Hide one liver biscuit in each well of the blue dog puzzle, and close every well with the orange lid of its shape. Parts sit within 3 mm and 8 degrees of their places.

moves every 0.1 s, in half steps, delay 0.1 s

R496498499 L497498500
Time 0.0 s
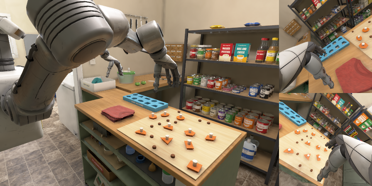C517 R526546422500600500572500570104t509490633i525612635m507613635r489613631e472496322 L455556548500600500428500430104t509510633i525388635m507387635r489387631e360544554

Li499500500m500502500
Li497500500m499521498r499511501
Li494500500m498547484r499545493
Li493500500m500558458r500563468
Lm501541454r501553444
Lm502517467r502524450
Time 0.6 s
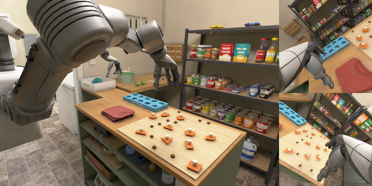C517 R526546422500600500572500570104t509490633i525612635m507613635r489613631e472496322 L455556548500600500428500430078t509510633i518388634m505445606r487444612e360544554

Lr501505473
Lm500501493r500500492
Lm500500495r500500498
R497492498 L496494499r500500499
R497480498e499478504 L496482499e501486498
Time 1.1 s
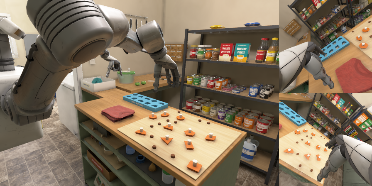C517 R526546422500600500572500570104t509490633i525612635m507613635r489613631e472496322 L455556548500600500428500430073t509510633i517389635m506453581r489457572e360544554

R496464499e501460506 L496464499e501468498
R496450499e500446507 L496450499e503454500
R494442498e497444508 L496444499e504450498
R496444499e497446508 L497446500e504452498
R496454499e497448508 L497454500e503458500
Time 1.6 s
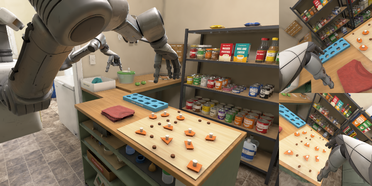C517 R526535422500600500572500570104t509490633i525612635m507613635r489613631e471487322 L455545548500600500428500430073t509510633i517389635m507453580r489457572e360535554

R497460498e498450506 L497458500e503460500
R496458499e499452504 L496458499e503460500
R496454499e501452506 L496456499e503458500
R496462499e501452506 L496462499e500462500
R496476499e501462506 L497476500e500474500
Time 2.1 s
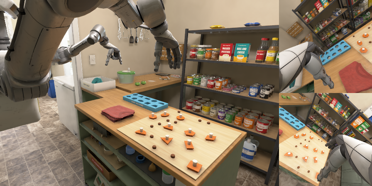C517 R526524422500600500572500570104t509490633i525612635m507613635r489613631e471476322 L455534548500600500428500430073t509510633i517389635m507453580r489457572e360524554

hold
hold
hold
L496496499
hold
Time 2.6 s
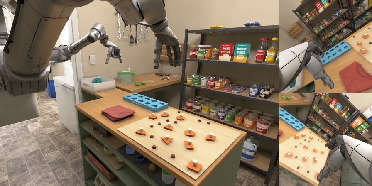C517 R526523422500600500572500570104t509490633i525612635m507613635r489613631e472472322 L455533548500600500428500430073t509510633i517389635m507453580r489457572e360521554

B501500497
B505501488
R497498498 B511503476
B517505463
B522506451
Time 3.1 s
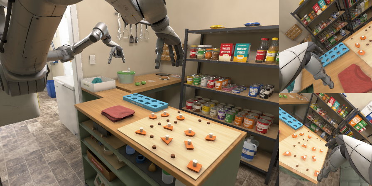C517 R527522416500600500575500566104t509490633i525612635m507613635r489613631e470472320 L463532545500600500425500434073t509510633i517389635m507453580r489457572e366521556

B526507441
B530507433
B533507426
B535508422
B535508421
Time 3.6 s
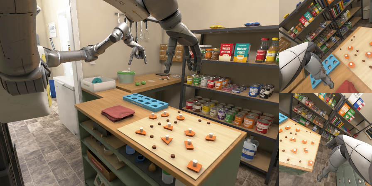C517 R535522389500600500588500547104t509490633i525612635m507613635r489613631e457472309 L502533530500600500412500453073t509510633i517389635m507453580r489457572e407521562

B535508422
B534508424
B532508430
B528507437
B523506447
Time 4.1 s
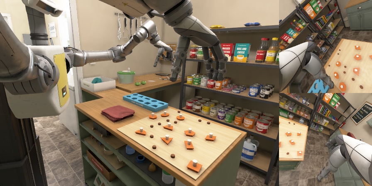C517 R536522357500600500598500522104t509490633i525612635m507613635r489613631e438472300 L542533501500600500402500478073t509510633i517389635m507453580r489457572e459521557

B518504458
B513503471
B507502484
hold
hold
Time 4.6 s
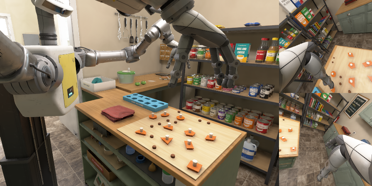C517 R533523342500600500599500510104t509490633i525612635m507613635r489613631e428473297 L556533485500600500401500490073t509510633i517389635m507453580r489457572e484520550

hold
hold
hold
L506500522t500496501i499502501
L512498544500502500500t501493501i499505501
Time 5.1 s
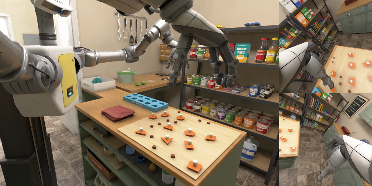C517 R533522343500600500599500510104t509490633i525612635m507613635r489613631e428472298 L555533485500600500401500490073t509510633i517389635m507453580r489457572e484521550

L518498572t502490501i500509501
L523498591498502499500t502490500i500510500
L530498606500504497500t502491500i500510500
L533498611501504498500t502491500i500509500
L535496612501506498500t502490500i500510500
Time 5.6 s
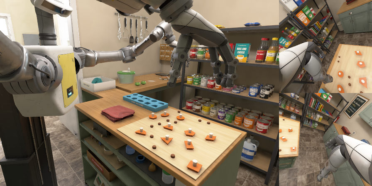C517 R532522343500600500599500510104t509490633i525612635m507613635r489613631e428472298 L562533507500600500400500493051t511495634i516404636m507453580r489457572e478521557

L533498611500508497500t502490500i500510500
L533502611500508497500t502491500i500509500
L532508606500508497500t502491500i500509500
L524544587501510496500t501492500i500505500e484516518
L517580561501512496500t500498500
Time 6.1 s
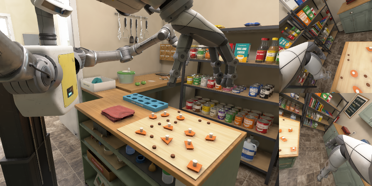C517 R533522343500600500599500510104t509490633i525612635m507613635r489613631e428472297 L572534535500600500400500500029t513481634i516418636m507453580r489457572e472521563

L510604540501512496500t500494499i501513498m500500499r500500499
L507612530500512497500t500502500i500503500m500500501
L504616521500512497500t500499500m500500501
L502616517500512497500t500499500i499496500m500500501
L500614513500510497500t500498500r500500501
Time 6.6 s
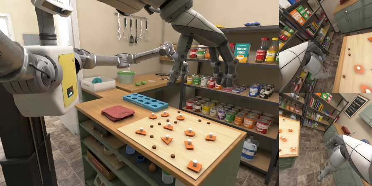C517 R533522343500600500599500510104t509490633i525612635m507613635r489613631e428472297 L576562544502600500401503511024t514478634i517423636m507453580r489457571e466534568

L500614510500510497500
L500610507500510497500e489550494
L500606507500508497500
L499596504500506497500
L498586503500504497500
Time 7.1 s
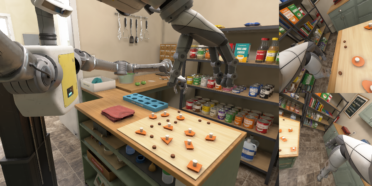C517 R533522343500600500599500510104t509490633i525612635m507613635r489613631e428472298 L576591546504600499402504520023t514476634i516423635m507453580r489457572e463547567

L499574502500504497500
L497566500501504498500
L497554500
L497544500
L497532500
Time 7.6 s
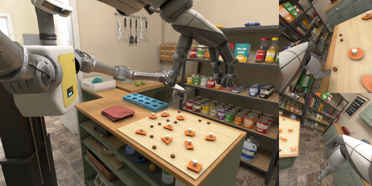C517 R533522343500600500599500510104t509490633i525612635m507613635r489613631e428472298 L576610547505600499403505523023t514476634i516423635m507453580r489457572e462557564

L497522500
L497512500
hold
hold
hold
L497498500500502500500
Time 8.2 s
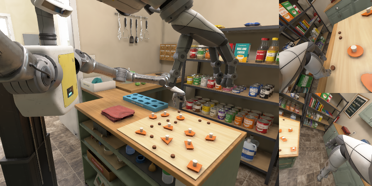C517 R533522343500600500599500510104t509490633i525612635m507613635r489613631e428472298 L576614547505600499403505523023t514476634i516423635m507453580r489457572e462560563

L498500499t500499500i500501500
L498518499498500499500t501496500i500504500
L498538496
L497548498t501496500i500504500
L500542497t501496500i500504500
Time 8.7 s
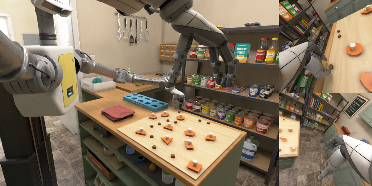C517 R533522343500600500599500510104t509490633i525612635m507613635r489613631e428472298 L576619546505600498403505523018t515473634i516426635m507453580r489457572e462562562

L500528500i500504500
L498512499t501497500i500504500
Lt501497500i500504500
Lt501497500i500504500
L497498500t500497500i500504500
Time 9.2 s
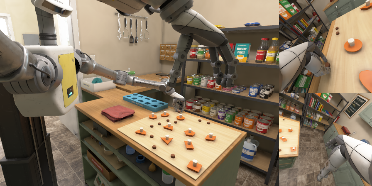C517 R533522343500600500599500510104t509490633i525612635m507613635r489613631e428472298 L577625546505600498403506523010t515468634i517431635m507453580r489457572e463565560

Lt500497500i500505500
Lt500496500i500505500
Lt500499499i500502499
Lt500497499i500503499m500500498r500499498
Lt500497499m500500497r500500497
Lt501495499i501504499m500500496r500500497
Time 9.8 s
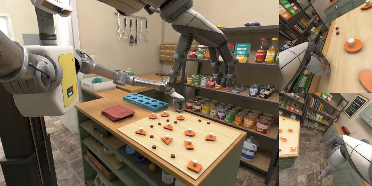C517 R533522343500600500599500510104t509490633i525612635m507613635r489613631e428472298 L577625546505600498403506523007t516467634i517435635m507453580r489456571e463565560

L496498499m500500497r500500497
hold
hold
hold
L497478500
L495456504500498500500
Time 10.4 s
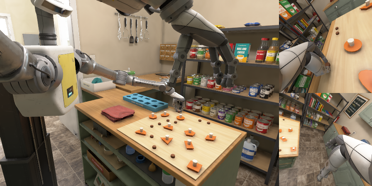C517 R533522343500600500599500510104t509490633i525612635m507613635r489613631e428472298 L577625546505600498403506523006t516466634i517435635m507453576r489456567e462565560

L483432515500492500500e489468527
L468426531500488500500
L450436552500486500500
L432456569500484500500
L424476580499482502500
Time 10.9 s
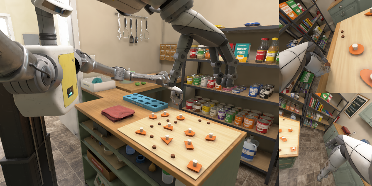C517 R533522343500600500599500510104t509490633i525612635m507613635r489613631e428472297 L571610552506600499401506516006t516466634i517435635m507453576r489456567e455558569

L418492584499480502500
L417498585499476502500
L418498584500472500500
L421498583500470500500
L420500582500468500500
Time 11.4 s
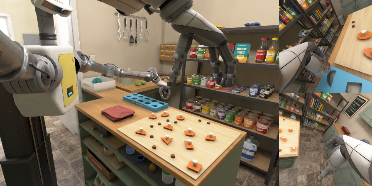C517 R532522343500600500599500510104t509490633i525612635m507613635r489613631e428472298 L551607574506600500400506495006t516466634i517435635m507453576r489456567e434554581

L420500582500466500500
L420500582499462502500e435476518
L420498582500462503500
L420498582502462501500
L420500582502460501500
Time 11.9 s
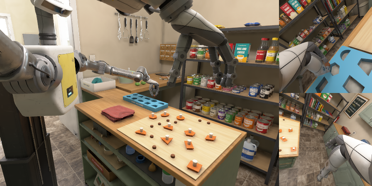C517 R532522343500600500599500510104t509490633i525612635m507613635r489613631e428472298 L531607596505600501407506464006t516466634i517435635m507453576r489456567e415548587

L420500582500460500500
L421498580500464500500
L421498580502466501500
L423498577502468501500
L428500574502470501500e470476502
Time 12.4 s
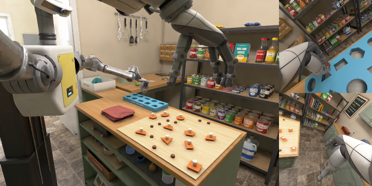C517 R532522343500600500599500510104t509490633i525612635m507613635r489613631e428472298 L510607618505600503424506435006t516466634i517435635m507453576r489456567e401542589

L434502566500472503500e480478503
L442504559502476501500
L451514548500478500500
L460520540500482500500
L471526528502484501500
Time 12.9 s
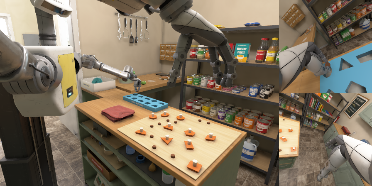C517 R532522343500600500599500510104t509490633i525612635m507613635r489613631e428472298 L495609635504600504442505419006t516466634i517435635m507453576r489456567e394537589

L479530517502486501500
L490526507502490501500
L496518499500492500500
L497508498
hold
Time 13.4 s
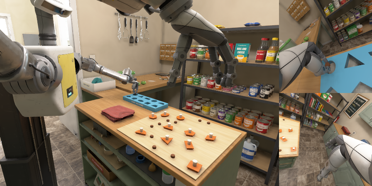C517 R532522343500600500599500510104t509490633i525612635m507613635r489613631e428472298 L490616640503600504451505413006t516466634i517435635m507453576r489456567e394543588

L498498499
L500498497
hold
L498506496502500501500
L498514493
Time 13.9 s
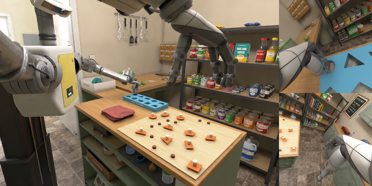C517 R532522343500600500599500510104t509490633i525612635m507613635r489613631e428472298 L490617640503600504452505413006t516466634i517435635m507453576r489456567e394544588

L496516495
L497512498501500498500
L497506498
hold
hold
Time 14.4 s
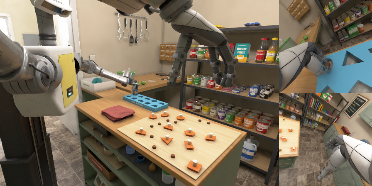C517 R532522343500600500599500510104t509490633i525612635m507613635r489613631e428472298 L490620640503600505452506413006t516466634i517435635m507453576r489456567e394547588

hold
L498498499
Lt501498500i500502500m500500499
L498496499t500499500i500501500m500500501
Lt500501500i500499500m500500501
L498494499m500500501
Lt500501500i500499500m500500499
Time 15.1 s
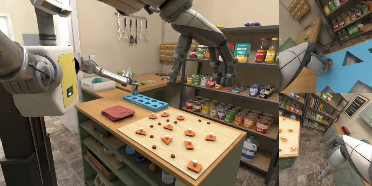C517 R532522343500600500599500510104t509490633i525612635m507613635r489613631e428472298 L490620640503600505452506413007t516467634i517434636m507453577r489456567e394547588

L497494498t500502500i500499500m500500499
L497494498i500498500
L500492497t500502500
L500482497t500503500
L498468496
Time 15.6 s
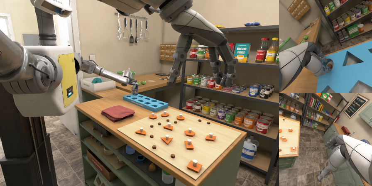C517 R532522343500600500599500510104t509490633i525612635m507613635r489613631e428472298 L490620640503600505452506413009t516467634i517432636m507452576r489456567e394547588

L497458498t500501500i499499500m500500501r500500501
L498454499t500499500m500500502r500500503
L498460499
L498470499m500500502r500500503
L498482499m500500502e503480502
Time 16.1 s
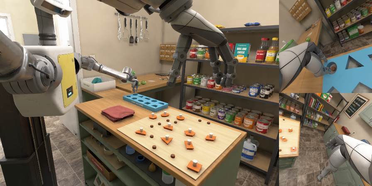C517 R532522343500600500599500510104t509490633i525612635m507613635r489613631e428472298 L490611639503600505452506413011t515469634i517431636m507452578r489456569e393540589

Le506490502
hold
L498496499
hold
hold
hold
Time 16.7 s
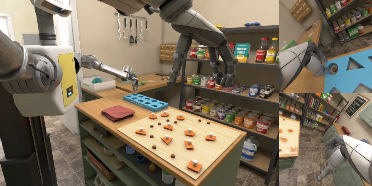C517 R532522343500600500599500510104t509490633i525612635m507613635r489613631e428472298 L490609640503600505452506413011t515469634i517431636m507453579r489456571e393537589

L498496496
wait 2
L498496499
hold
L501496496500504500500t500501500i500498499
L512496481500516500500t499505500i500495499
L527498465500530500500t499508500i500492500
L545498444500538500500t499506500m500501501
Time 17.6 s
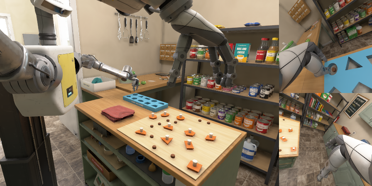C517 R532522343500600500599500510104t509490633i525612635m507613635r489613631e428472298 L491608638503600505448506415013t515470634i517429635m507452580r489456571e393536589

L558496428500538500500
L564498413500538500500
L569498407498540499500
L567498403498540499500
L564496400498540499500
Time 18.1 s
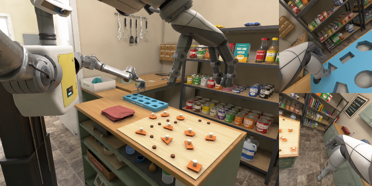C517 R532522343500600500599500510104t509490633i525612635m507613635r489613631e428471298 L506608619504600504422505438022t514476634i517423635m507453581r489456571e398539589

L561496401498538499500
L559496399498538499500
L556498397498540499500
L555498396498540499500
L552498393498540499500e550514493
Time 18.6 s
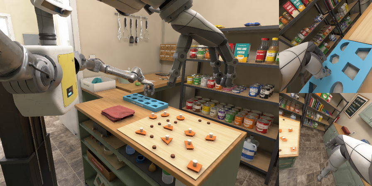C517 R532522343500600500599500510104t509490633i525612635m507613635r489613631e428472298 L523608593505600502405505469022t514476634i517423635m507453581r489456571e408545588

L547498393500540500500
L546496391500540500500
L542496389497540500500
L540498389497540500500
L535498388498540499500
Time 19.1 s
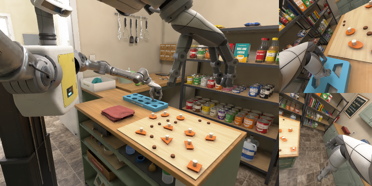C517 R532522343500600500599500510104t509490633i525612635m507613635r489613631e428472298 L535608565505600500400505505022t514476634i517423635m507453581r489456571e422549586

L534498387498540499500
L531496388498540499500
L526496391500538500500
L522498396500538500500
L517498405500538500500
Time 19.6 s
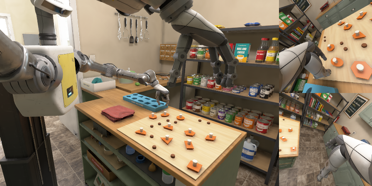C517 R533522343500600500599500510104t509490633i525612635m507613635r489613631e428472298 L544608535505600499408505540022t514476634i517423635m507453581r489456571e437554580

L516498414497540500500
L512502426497540500500
L509506436498538499500
L505510451500538500500
L502514461500536500500
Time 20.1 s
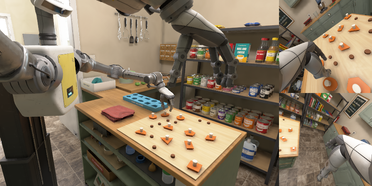C517 R533522343500600500599500510104t509490633i525612635m507613635r489613631e428472298 L548609514504600497428505569022t514476634i517423635m507453581r489456571e450555573

L501518478500524500500
L499518492500512500500
hold
L496502502
hold
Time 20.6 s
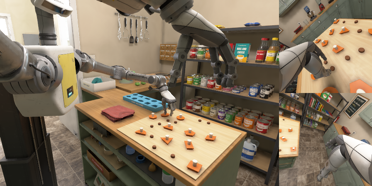C517 R533522343500600500599500510104t509490633i525612635m507613635r489613631e428472298 L549613508503600496443505582022t514476634i517423635m507453581r489456571e456557569

hold
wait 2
L499498502
L498500503
hold
hold
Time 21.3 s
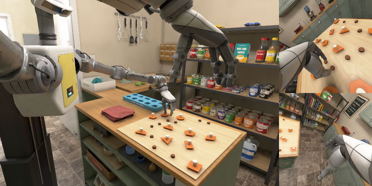C517 R533522343500600500599500510104t509490633i525612635m507613635r489613631e428472298 L548614508503600496442505582022t514476634i517423635m507453581r489456571e455557569

hold
L500520500497500500500t501496500i500503500
L503542500t501495500i500505500
L501550498t501495500
L501542498t501496500i500505500
L498528499i500505500
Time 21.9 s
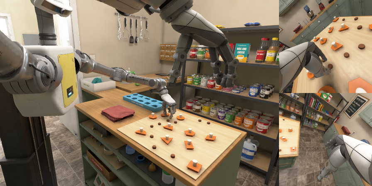C517 R533522343500600500599500510104t509490633i525612635m507613635r489613631e428472298 L549621508502600495442505582015t515471634i517427636m507453581r489456571e456560567

L497514500t501497500i500505500
Lt501497500i500505500
Lt500497500i500506500
L498498499t500497500i500506500
Lt500501500i500502499
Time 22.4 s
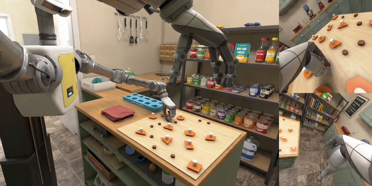C517 R532522343500600500599500510104t509490633i525612635m507613635r489613631e428472298 L549625508503600495442505581008t516467634i517434636m507453581r489456571e456563566

Lt500497499i501504498m500500498r500500499
Lm500500497r500500497
L497494500t500495499m500500497
L497478500i500503500m500500497r500500497
L496458505m500500497
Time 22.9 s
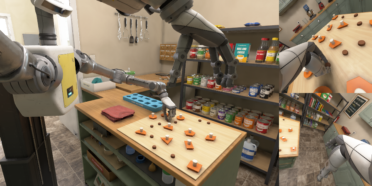C517 R533522343500600500599500510104t509490633i525612635m507613635r489613631e428472298 L549625508503600495442505581007t516468634i517436635m507453578r489456569e456563566

L490436520
L481426538e483452532
L467436563e466446542
L457454586e450456542
L451474601500498500500e438466541
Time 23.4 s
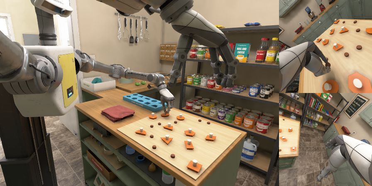C517 R533522343500600500599500510104t509490633i525612635m507613635r489613631e428472298 L546610515503600496442505581007t516467634i517436636m507453575r489456567e451553573

L445492604e436472537
L444500603e440470532
L445500601499498502500e442474526
L442498602e442474523
L439500599500498503500e444474520
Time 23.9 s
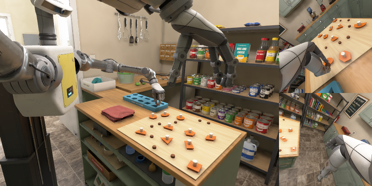C517 R532522343500600500599500510104t509490633i525612635m507613635r489613631e428472298 L533607542504600495441506581007t516467634i517436636m507453575r489456567e434544583

L439500599502498501500e447474517
L439498597502496501500e453472515
L439498597
L435498594499496502500
L433498594
